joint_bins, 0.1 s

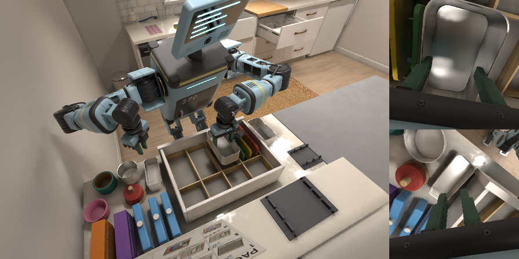R joints 133 91 -83 136 -72 107 -171, 296 -390 195, 0 0 -100, -62 79 0, 22. L joints 123 5 -91 95 98 -89 82, 416 -58 132, 0 0 -100, -15 -99 0, 68. Torso joints 423. Base. Camera 825 -419 802, -60 32 -73, 52 85 -6

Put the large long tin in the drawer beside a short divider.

128 128 128 128 128 128 128 52 127 128 128 128 127 128 128 165 128 128 128 128
